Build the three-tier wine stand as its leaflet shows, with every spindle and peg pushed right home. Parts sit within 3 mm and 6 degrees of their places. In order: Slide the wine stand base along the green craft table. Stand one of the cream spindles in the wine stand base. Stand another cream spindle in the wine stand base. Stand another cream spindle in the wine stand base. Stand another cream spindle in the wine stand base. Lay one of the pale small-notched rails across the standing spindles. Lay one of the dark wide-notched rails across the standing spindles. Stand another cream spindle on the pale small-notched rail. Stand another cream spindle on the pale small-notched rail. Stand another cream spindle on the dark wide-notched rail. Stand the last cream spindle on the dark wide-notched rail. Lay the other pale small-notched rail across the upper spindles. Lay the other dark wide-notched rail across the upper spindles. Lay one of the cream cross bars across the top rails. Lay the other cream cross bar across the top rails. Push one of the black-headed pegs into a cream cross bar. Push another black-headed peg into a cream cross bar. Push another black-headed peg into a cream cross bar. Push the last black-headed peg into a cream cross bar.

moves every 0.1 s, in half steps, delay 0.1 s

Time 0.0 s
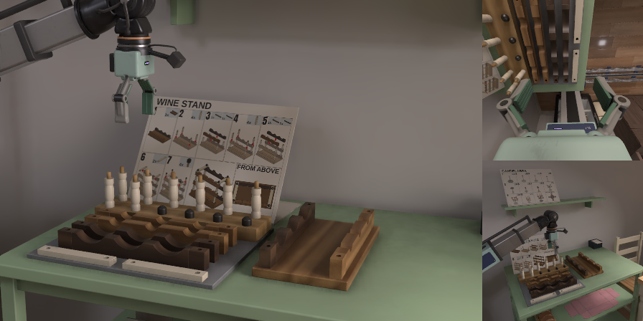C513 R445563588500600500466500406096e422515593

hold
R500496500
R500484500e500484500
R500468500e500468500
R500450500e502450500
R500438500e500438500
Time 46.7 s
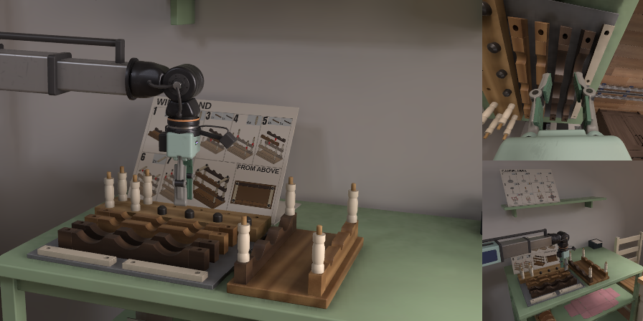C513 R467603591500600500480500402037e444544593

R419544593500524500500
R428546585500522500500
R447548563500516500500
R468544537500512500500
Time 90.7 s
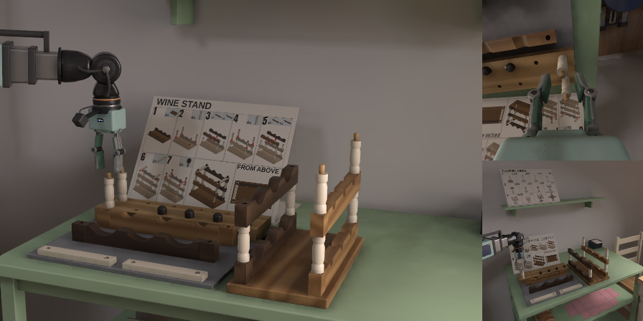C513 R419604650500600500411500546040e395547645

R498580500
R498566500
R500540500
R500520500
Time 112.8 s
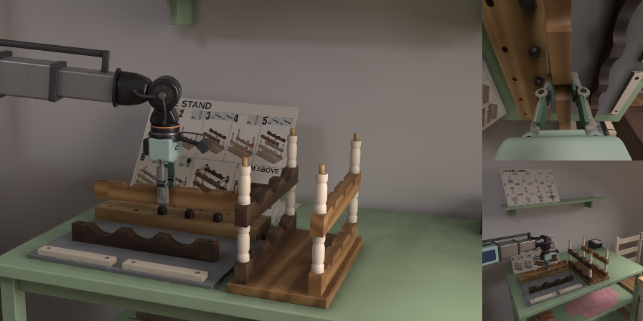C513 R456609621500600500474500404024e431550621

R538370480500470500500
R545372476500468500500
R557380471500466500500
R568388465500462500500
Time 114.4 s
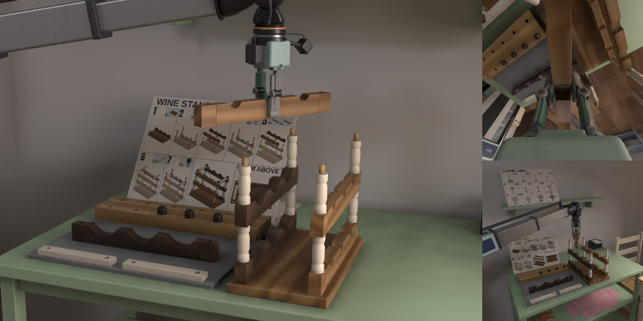C513 R515557591500600500568500427024e493504593

R613492443500454500500
R610500445500454500500
R604516447500456498500
R593532455499460498500
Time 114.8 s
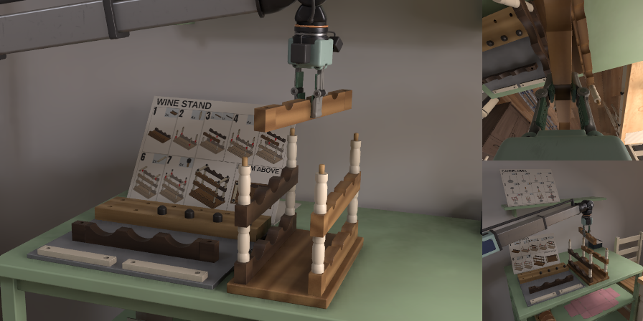C513 R531556582499600501584501446024e507503586

R566546467499470498500
R536546480498480500500
R512532493500490500500
R502516499
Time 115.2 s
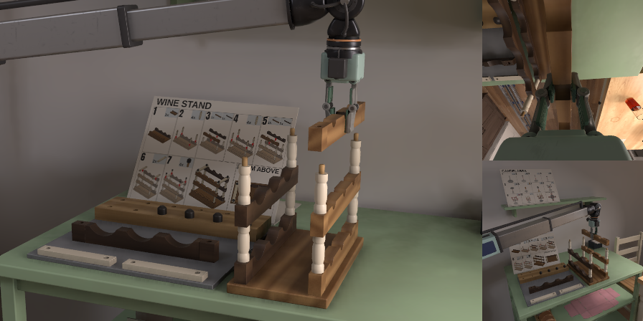C513 R544563576500600500593500463024e520509580

hold
R500500500
hold
hold
R501506502
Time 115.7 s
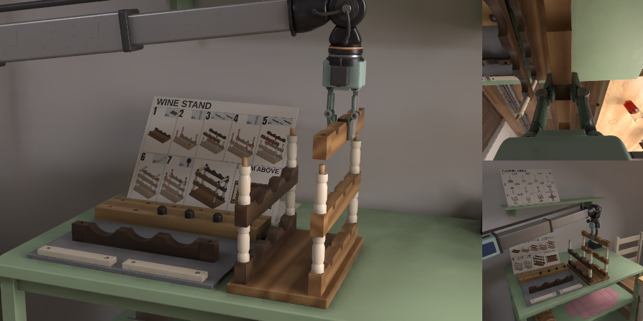C513 R545565576500600500594500465024e520511580

R501514504
R501520504
R501520502
R500520500
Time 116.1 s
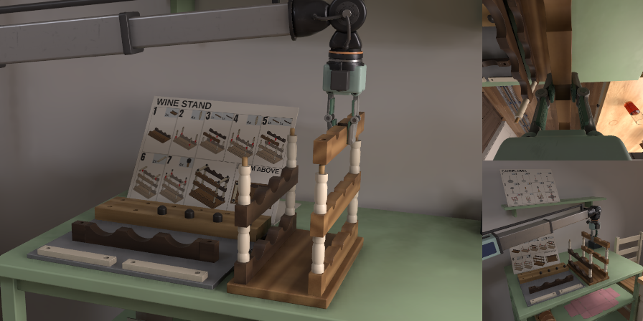C513 R545568576500600500594500465024e521514580

R500522500
R500522500
R500520500
R500512500
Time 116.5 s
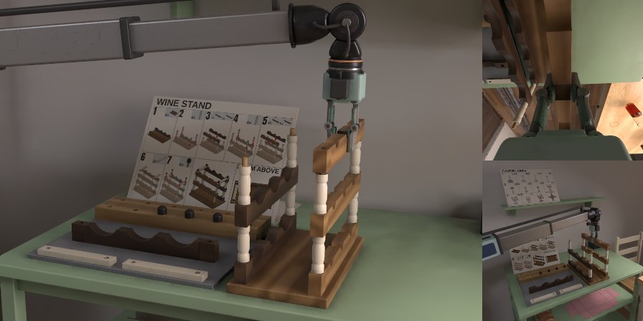C513 R545572576500600500594500465024e521517580

hold
hold
R500504500500500500515
R500504500500500500513
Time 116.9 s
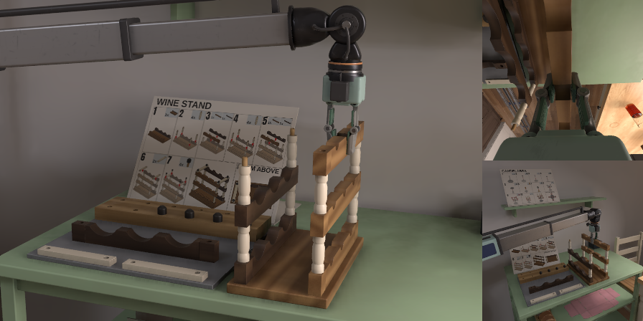C513 R545573576500600500594500465024e521518580

hold
hold
R500496500
R500482500
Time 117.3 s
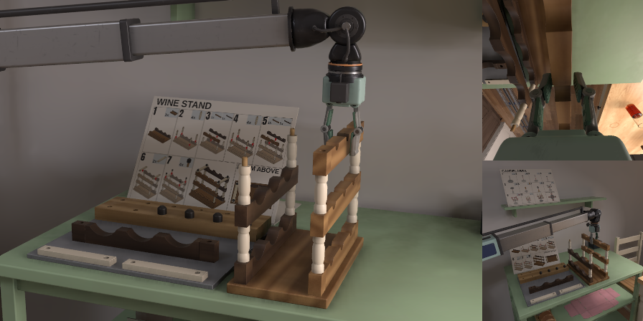C513 R545573576500600500594500465037e521518580

R498460500
R490432500500506500500
R477416503500514500500
R448436510500526500500
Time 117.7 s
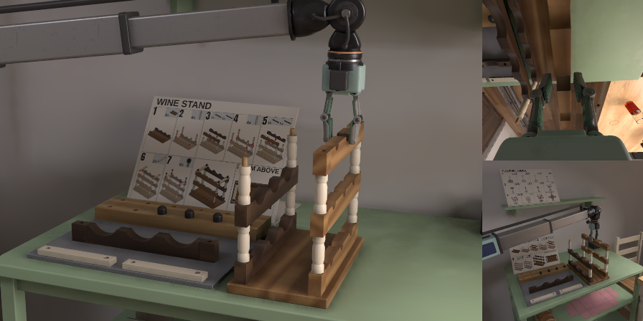C513 R544564576500600500593500462037e519510580

R420472517500536500500
R402514521500542500500
R396536522500546500500
R396550522500546500500
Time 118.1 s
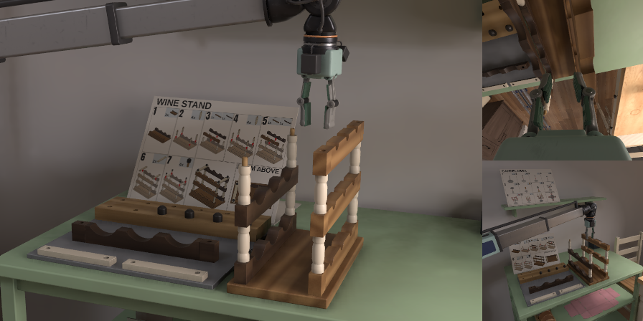C513 R531561579500600500583500445037e509507583

R398556522500546500500
R400560523500546502500
R400562523500546502500
R398560522500546500500
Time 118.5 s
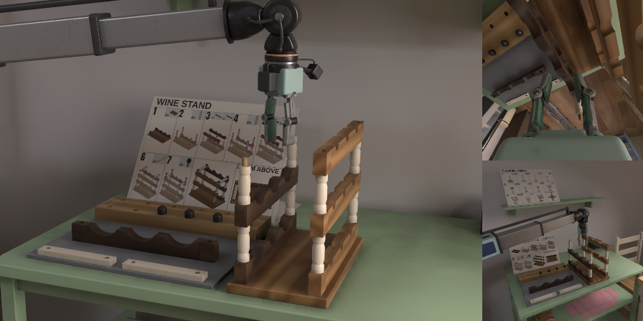C513 R511572583500600500563500422037e487518588

R398560522500546500500
R398560522500546500500
R400560523500546500500
R400560523500546500500
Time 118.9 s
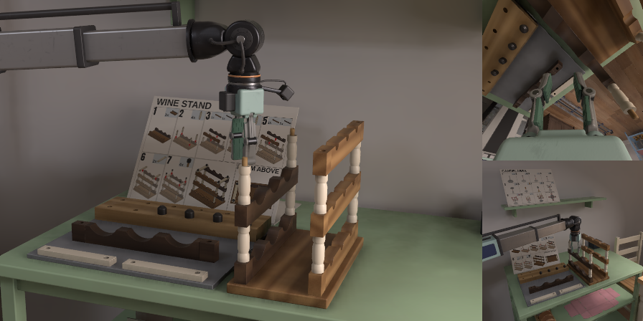C513 R496581587500600500542500409037e474525591

R398560522500546500500
R398560522502546500500
R398560522500546500500
R398560522500546502500
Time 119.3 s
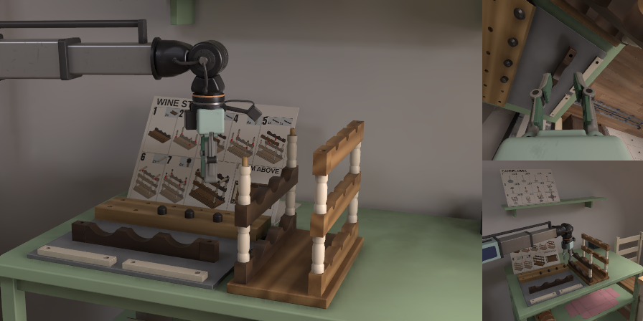C513 R476593591500600500512500401037e452536595

R400560523500546500500
R400560523500546500500
R400560523500546500500
R402562521500544500500
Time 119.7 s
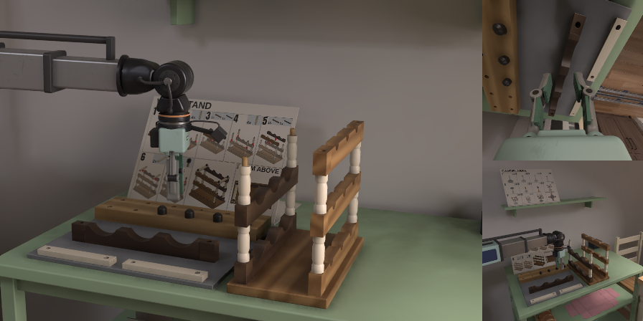C513 R461602595500600500488500401037e439543598

R413564520500540500500
R435560513502530500500
R459552508502520500500
R481534503500512502500
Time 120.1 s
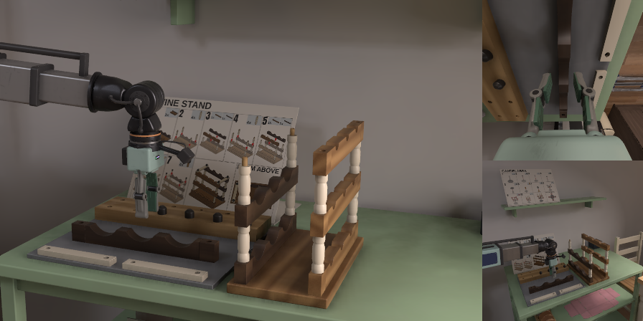C513 R448613598500600500467500406037e424552602

hold
hold
hold
hold
R500518498
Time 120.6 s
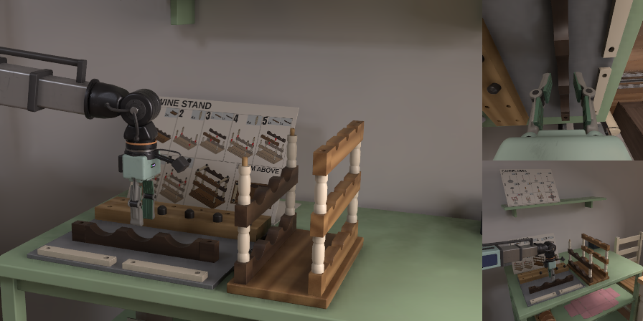C513 R446616598500600500463499407037e422556602

R499536498502498500500
R499556498
R500562500
R500560500
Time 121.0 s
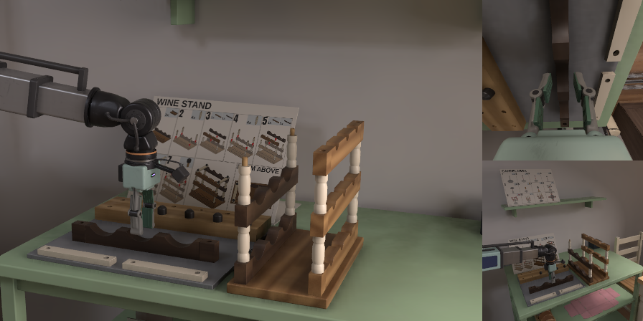C513 R446624598499600500464500407037e422562602

R500548500
R500532500
hold
hold
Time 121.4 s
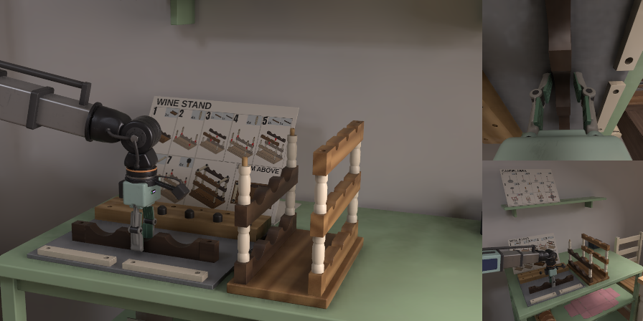C513 R446630598499600500464500407037e422567602

hold
hold
R500500500500500500463
hold
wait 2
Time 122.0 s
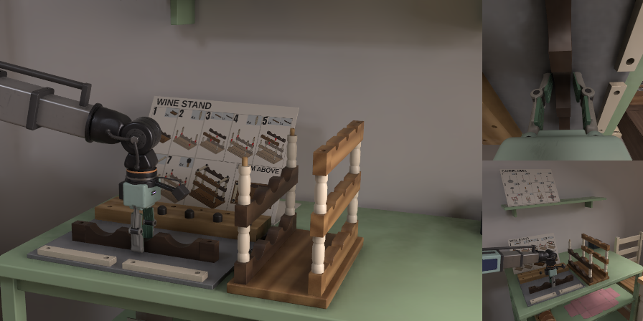C513 R446630598500600500464500407023e422568602

hold
hold
R500490500500502500500
R500474500500504500500
R506458499500512500500
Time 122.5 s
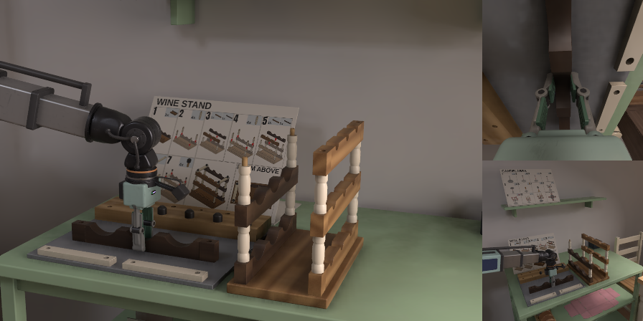C513 R446630598500600500463500407023e422568602

R515446499500524500500
R525442498500534500500
R534444496500542500500
R538446495500544500500
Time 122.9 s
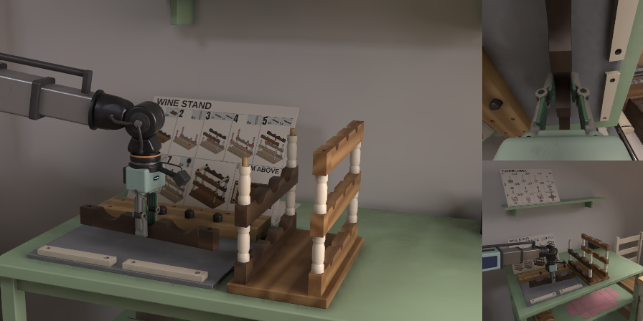C513 R449620598500600500447500415023e425559601

R541452494500546500500
R541452494500546500500
R541454494500548500500
R543454494500548500500
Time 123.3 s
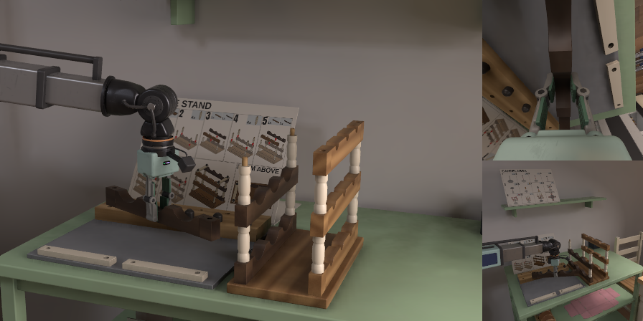C513 R456612597500600500429500430023e430554600

R543456494500548500500
R543456494500546500500
R543456494500546500500
R543456494500546500500
